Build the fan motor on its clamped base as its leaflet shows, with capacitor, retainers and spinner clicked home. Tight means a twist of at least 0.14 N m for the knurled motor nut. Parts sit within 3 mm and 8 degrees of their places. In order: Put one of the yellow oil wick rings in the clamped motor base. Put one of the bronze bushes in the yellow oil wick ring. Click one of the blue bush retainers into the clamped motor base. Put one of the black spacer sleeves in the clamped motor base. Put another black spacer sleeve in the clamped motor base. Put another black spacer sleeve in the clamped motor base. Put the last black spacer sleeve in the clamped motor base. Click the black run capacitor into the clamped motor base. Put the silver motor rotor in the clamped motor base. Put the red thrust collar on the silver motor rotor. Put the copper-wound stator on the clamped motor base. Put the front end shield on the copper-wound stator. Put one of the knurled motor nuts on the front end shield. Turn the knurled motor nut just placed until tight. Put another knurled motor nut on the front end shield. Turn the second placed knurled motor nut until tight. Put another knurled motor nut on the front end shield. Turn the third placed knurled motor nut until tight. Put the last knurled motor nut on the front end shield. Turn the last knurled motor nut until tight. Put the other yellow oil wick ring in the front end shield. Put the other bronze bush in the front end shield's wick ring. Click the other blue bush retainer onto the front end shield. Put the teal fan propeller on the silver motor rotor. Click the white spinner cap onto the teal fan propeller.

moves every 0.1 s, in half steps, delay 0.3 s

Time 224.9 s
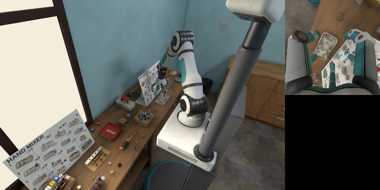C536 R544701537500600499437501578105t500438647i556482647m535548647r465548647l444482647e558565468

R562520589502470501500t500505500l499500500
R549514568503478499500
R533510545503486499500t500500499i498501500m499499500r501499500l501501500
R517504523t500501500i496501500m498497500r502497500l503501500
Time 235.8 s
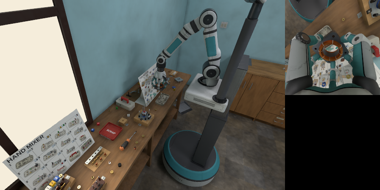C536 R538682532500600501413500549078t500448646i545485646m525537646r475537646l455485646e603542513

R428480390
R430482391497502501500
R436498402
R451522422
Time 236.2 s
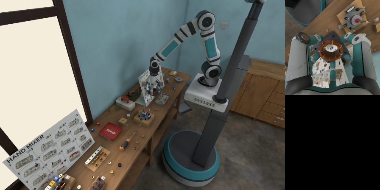C536 R522678507500600501413500550078t500448646i545485646m524537646r475537646l455485646e596545506

R468546451
R484558478
R496560494
R498556499
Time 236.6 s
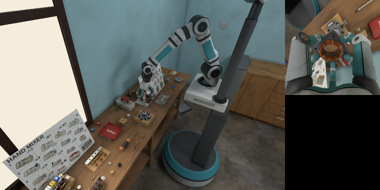C536 R509680486500600501414500551078t500448646i545484646m524537646r475537646l455485646e585550499

R500546500
R502536501i467508488m502475493r498475493l532507488
R504520501
R504504501
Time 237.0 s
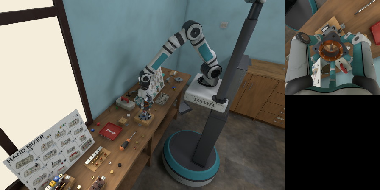C536 R506694483500600500414500550078t500448646i545484646m524537646r475537646l455485646e576557496

hold
R502494501
hold
hold
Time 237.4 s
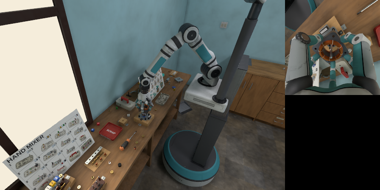C536 R506700483500600500414500550078t500448646i545484646m524537646r475537646l455485646e572560495

R504494501
R505494504
hold
Ri467507488m503476494r498476494l532506489
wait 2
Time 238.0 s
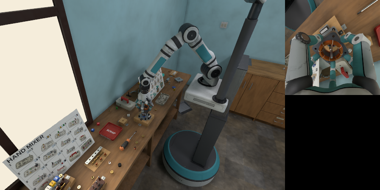C536 R507700483500600500414500550078t500448646i545484646m524537646r475537646l455485646e572560496

R502496501
R499498502
R499500502500498500500
R502500501
R502502501500500500500i468506488l533506488
R502502501
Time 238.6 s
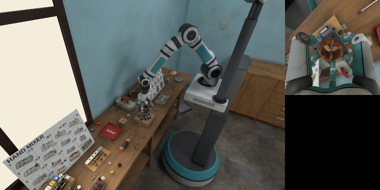C536 R506701483500600500414500550078t500447646i545484646m525537646r475537646l455485646e572560496

R502502501
R504502501
hold
hold
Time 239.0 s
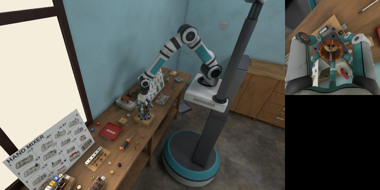C536 R506703483500600500413500550078t500447646i545484646m525537646r475537646l455484646e570561495

Rm503477495r498477494l533505489
hold
R502496501
R502506501
R502516501
R502520501
R503520499
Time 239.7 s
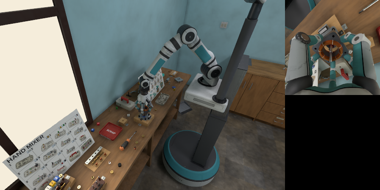C536 R506704484500600500413500550078t500447646i545484646m525537646r475537646l455484646e570562495

R504522499
R504520501i467505488m503478494r498478494l534505488
R504518501
R502516501t500520495i475505492m499484496r502485496l525505492
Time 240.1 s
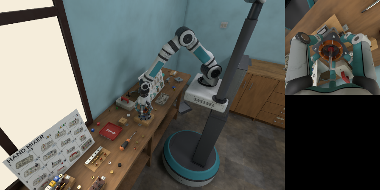C536 R506710483500600500413500550078t500447646i545484646m525537646r475537646l455484646e567565495

R502508501t500507499i491501498m500495499r500495499l509501498
Rt500499500i500500501m501500500r499500500l500500501
Ri501500500m501500500r499500500l499500500
Rm501500500r499500500
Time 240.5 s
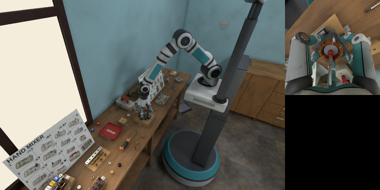C536 R506715483500600500413500550078t500447646i545484646m524537646r475537646l455484646e564569494

Rt500500499m501500500r499500500
R504498499t500498500i502499500m503502500r497502500l498499500
Rt500494500i507498500m507507500r493507500l492497500
Ri508498500m510509500r491509500l491497499
Rt500498500i505499500m507506500r494506500l495499500
Rt500502500i502500500m503502500
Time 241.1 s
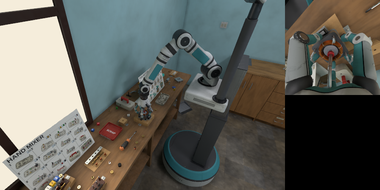C536 R506715483500600500413500550085t500444646i548483646m526540646r473540646l452483647e563569494

Rt500503500i500501500
Rt500503500
Rr500499500
hold
R502494501r500500501
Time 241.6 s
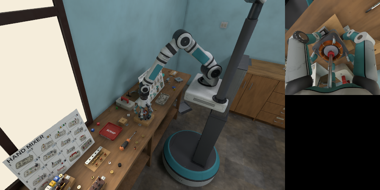C536 R506715483500600500413500550099t500442646i554482646m534546646r466547646l446482647e564569494

R502482501
R502466501
R504450501
R504436501
R502416501
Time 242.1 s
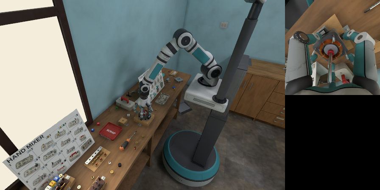C536 R506713483500600500413500550099t500443646i554482646m534546646r466547647l446482647e564568494

R506400506t500499500i501500500m500501500l499500500
R523402531500504500500
R542418563500508500500
R560460590501510498500
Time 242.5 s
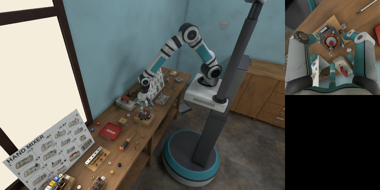C536 R506697484499600500413500550099t500443646i554482646m534546646r466547647l446482647e572560496

R571500607501510498500
R574518612500510500500
R574520612502510501500
R574520612503510499500
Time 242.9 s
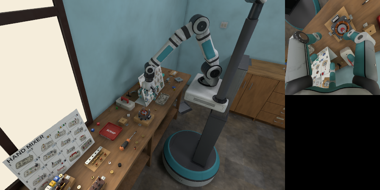C536 R516684499500600500416500555099t500442646i555482646m534547646r466547647l445482647e587549503

R574520612501510498500
R574520612502512501500
R575520613502512501500
R575520613503512499500
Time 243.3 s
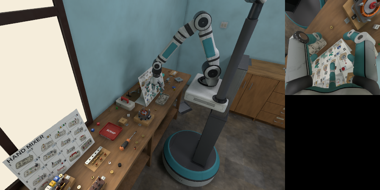C536 R532688524500600499421500561099t500442646i555482646m534547646r466547647l445482647e594546512

R575520615503514499500
R575520615503514499500
R575520615503512499500
R573520614503512499500
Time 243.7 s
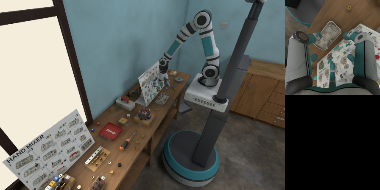C536 R549693549499600499427500568099t500442646i555482646m534547646r466547647l445482647e598545521

R574520612503512499500
R575520615503512499500
R575520615503512499500
R573520614503512499500
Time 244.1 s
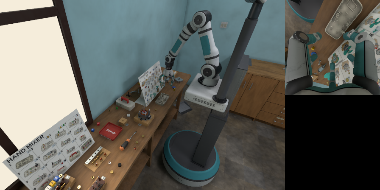C536 R565697573499600499434500575099t500442646i555482646m534547646r466547647l445482647e601547534

R573520614503512499500
R575522613501512498500
R575522613501510498500
R573520614503510499500
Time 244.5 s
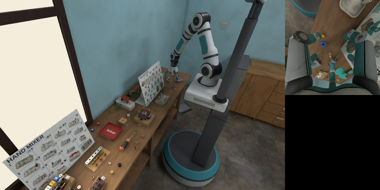C536 R581702598499600500441500581099t500442646i555482646m534547646r466547647l445482647e606552548

R573520614503510499500
R569520606503508499500
R564518598502506501500
R552512577502506501500
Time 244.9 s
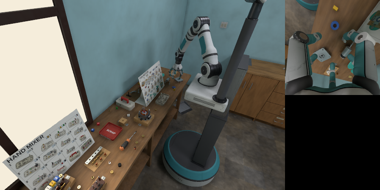C536 R598706623500600499448500586099t500442646i555482646m534547646r466547647l445482647e613561563

R537508553503504499500
R518504527
hold
hold
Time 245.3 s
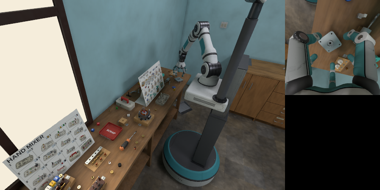C536 R611710643499600499453500588099t500442646i555482646m534547646r466547647l445482647e620571575

hold
hold
hold
R499498496
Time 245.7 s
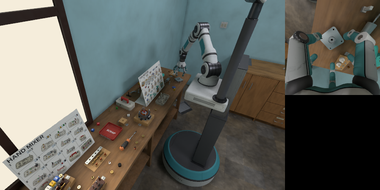C536 R612711645500600500453500588099t500442646i555482646m534547646r466547647l445482647e621573576

hold
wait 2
R499516497
R501536498
R501548498
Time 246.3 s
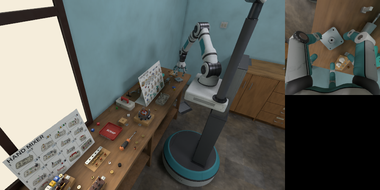C536 R612711645500600500453500588099t500442646i555482646m534547646r466547647l445482647e621573576

R501548498
R501542498
R501532498
R501526498
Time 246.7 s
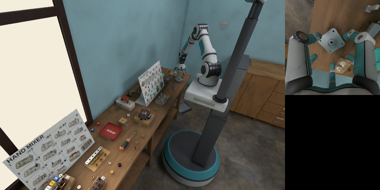C536 R612718645500600500453500588099t500442646i555482646m534547646r466547647l445482647e620578579

R501522498
R501516498
R501512496
hold
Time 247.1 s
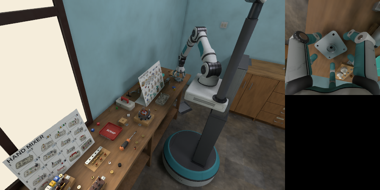C536 R612726645500600500453500588099t500442646i555482646m534547646r466547647l445482647e620583583

hold
Rt500502500i498500500m499498500r501499500l502501500
Rt500505500i495501500m497496500r503496500l505502500
R501498498m497496500
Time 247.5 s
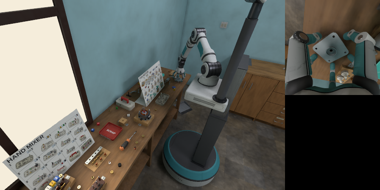C536 R612729645500600500453500588099t500442646i555482646m534547646r466547647l445482647e620585584

Rt500505500i495502500m497496500r503496500l505502500
Rt500505500i495502500m497496500r503496500l505502500
Rt500505500i495502500m498496500r503496500l505502500
Rt500499500i495502500m500499500r501499500l505501500
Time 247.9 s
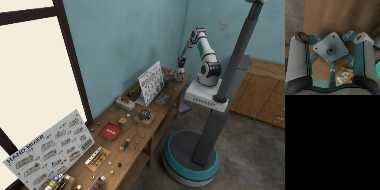C536 R612729645500600500453500588091t500446646i551483646m531544646r468543647l449483647e620585584

Ri495501500m501500500l505501500
Rt500503500i497501500m498497500r502496499l503501499
Rt500507499i493502498m495493499r505492498l508502498
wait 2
R501488498i493502499m498494499r503494499
R501480498r502494499
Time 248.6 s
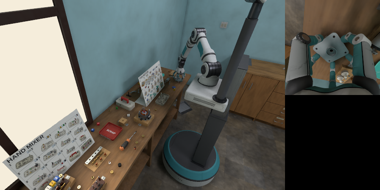C536 R612729645500600500453500588085t500449647i546485646m529541646r471541646l454485646e620585584

R501474498m499494499
R501470496
R501462498
R501452498
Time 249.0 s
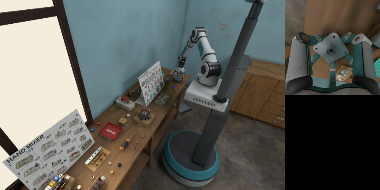C536 R612727645500600500453500588084t500449647i546485646m528541646r472540646l454485646e620584583

R499438496
R497424490
R482416466500498500500t500505499i495502499m496496499r504495499l506502499
R464418439500494500500t500505500i496501500m496496500r504496500l504502500
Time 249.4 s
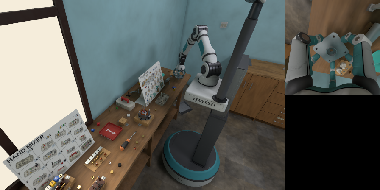C536 R612718645500600500453500588083t500449646i545486646m528540646r472540646l455485646e620579580

R455444427500492500500t500501501i500500501m499500501r500500501l499500501
R471478454498496499500t500503501i498500501m499499501r501498501l501501501
R492498487t500503501i497501501m498498501r502498501l502501501
Rt500504501r502497501l503501501
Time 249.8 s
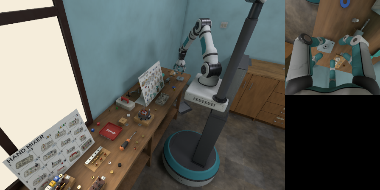C536 R606701636500600501450499587067t500457645i538488645m524533645r476533645l463488645e619565569

Rt500505500i496501500m497497500r502497500l504501500
Rt500505500i496501500m497496500r503496500l504501500
Rt500506500i496501500m497496500r503496500l504501500
Rt500505500i496501500m498496500r503496500l504501500
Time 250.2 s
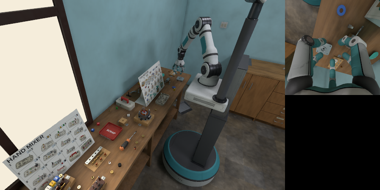C536 R604700633500600500449500586062t500460647i536488646m523532646r477531647l464489646e617562565

Rt500505500i496502500m497496500r503496500l504501500
Rt500505500i496502500m497496500r503496500l504501500
Rt500505500i496501500m497496500r503496500l504501500
Rt500505500i496501500m497496500r503496500l504501500
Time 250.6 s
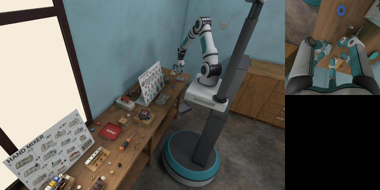C536 R604700633500600500449500586051t500467647i531490646m520527646r481527647l469490646e618562565

Rt500505500i496501500m497496500r503496500l504502500
Rt500505500i496501500m497496500r503496500l504502500
Rt500505500i496501500m497496500r503496500l504502500
Rt500505500i496502500m497496500r503496500l504501500
